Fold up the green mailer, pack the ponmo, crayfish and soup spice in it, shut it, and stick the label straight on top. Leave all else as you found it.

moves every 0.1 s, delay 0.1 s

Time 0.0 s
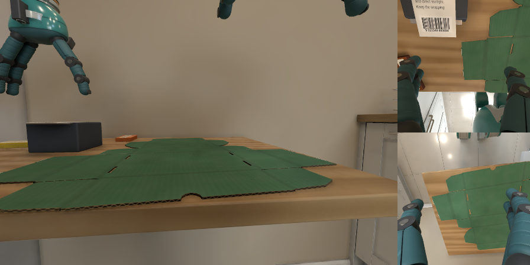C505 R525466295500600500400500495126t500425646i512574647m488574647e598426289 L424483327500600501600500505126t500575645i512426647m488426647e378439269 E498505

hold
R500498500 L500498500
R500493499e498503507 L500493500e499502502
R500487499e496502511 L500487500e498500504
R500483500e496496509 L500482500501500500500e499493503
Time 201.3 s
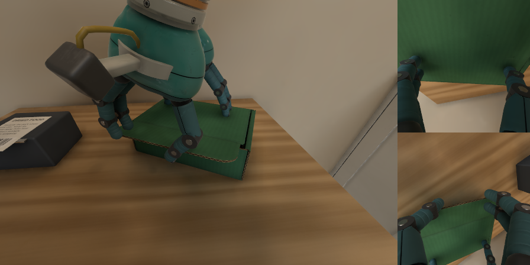C535 R481532292467593514412464531064t500459645i512540647m488540646e572456278 L497536333509598519406502534126t500574646i512426647m488426647e420481301 E512535

R496495496495500488500t500501500
R497494499491500482500t500499500
R498496502491500481500t500498500 Lt500497501
R499501503492500483500 Li500505502
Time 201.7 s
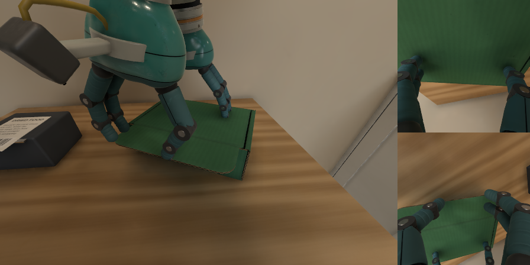C535 R480530290484598507407482533063t500461645i512540647m488540646e561452279 L497537333509598519406502534126t500574646i512428647m488426647e420481301 E512535

R501511505495500490500 Lt500498501
R503518508 L499501502500499500500
R503514506 L499492509500494501500i500504501
L499482520501490503500t500499501
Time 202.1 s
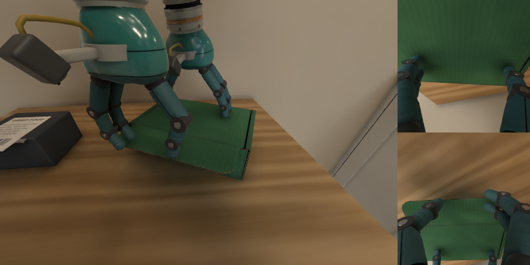C535 R481534292500600500406500534064t500459645i512540647m488540646e552454280 L497536333509598519406502534126t500573646i512428648m488426647e421481301 E512535

R500501500 L500484533503489505500t500501499i500498499
L499495541504490507500t500503499i500495498
Rm500500501 L499508532503493507500
L499516517502496504500i500497499
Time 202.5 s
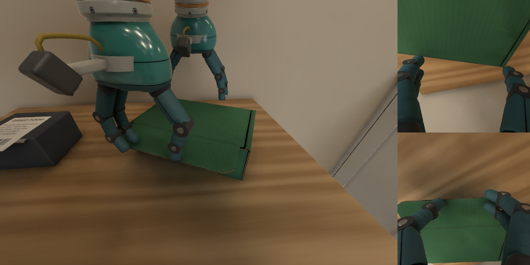C535 R481535293500600500406500534064t500459645i512540647m488540646e552455280 L496531346498597523402494519126t500573646i512429648m488426647e429477303 E512535

L499513507
Li500499500
hold
hold
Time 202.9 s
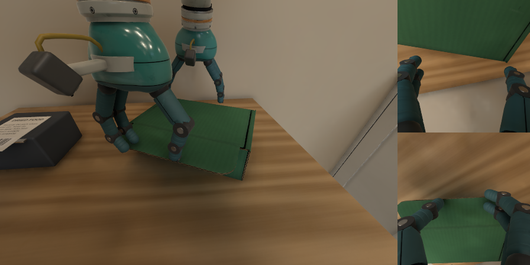C535 R481535293500600500406500534064t500459645i512540647m488540647e552455280 L496536351494597524402490515126t500575646i512426647m488426647e432478303 E512535

hold
hold
Rm500500499 L500508497
R500502500 L499515495
R501509500 L499512496
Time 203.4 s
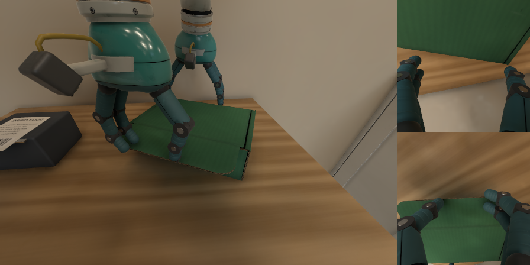C535 R481535293499600500406499534064t500459645i512540647m488540647e552455280 L495538350494597524402490515126t500575646i512426647m488426647e432479303 E512535

R501516501e497506500 L500504499
R502519503m500499500
R502519504500500500500
R503516502502500505500m500499501 Lt500498500
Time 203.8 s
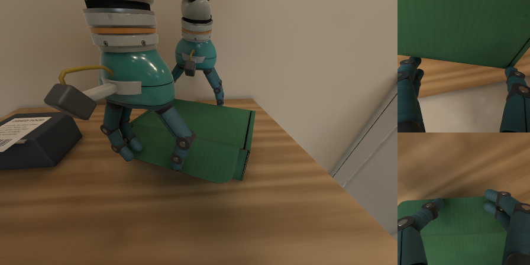C535 R481542294499600500406499534064t500459645i512540647m488540646e551457280 L495540349494597525402490516126t500576645i512426647m488426647e432480303 E512535

R503511500504500510500
R503509500504500512500
R502509500504500512500m500500501 Lt500497501
R502509500504501512500 Lt500497502
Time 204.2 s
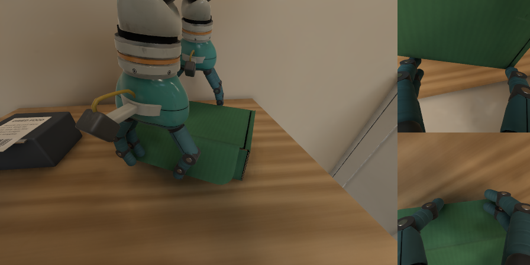C535 R481545294484599506407483533064t500459645i512540647m488540646e559461280 L495540349493597524402489516126t500577644i512426647m488426647e432481303 E512535

R502506501504501512500m500500501
R503498504503500508500 Lt500497502
R503491507502500504500e510494498 Lt500496502
R503488511501500502500
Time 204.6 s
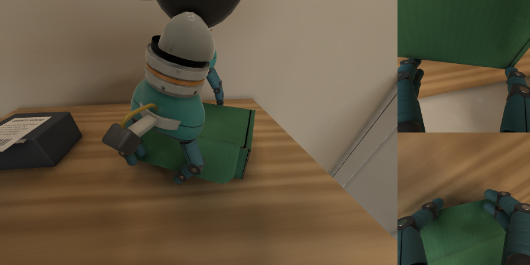C535 R482546294470595511411468532065t500458645i512540647m488540647e569464279 L495540349493597525402489516126t500577645i512426647m488426647e432480303 E512535

R504489513501500502500
R503493511m500500499
hold
Rt500503500 Lt500496501
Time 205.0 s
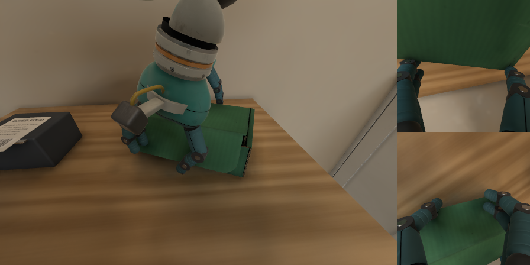C535 R483543297468594511412466533066t500457645i512540647m488540647e571462278 L495540350493597525402489514126t500576645i512426647m488426647e432480303 E512535

hold
R502498505501499500500
R505493511501497501500
R508488517502495502500t500504500 Lt500496502
R508485519503494501500
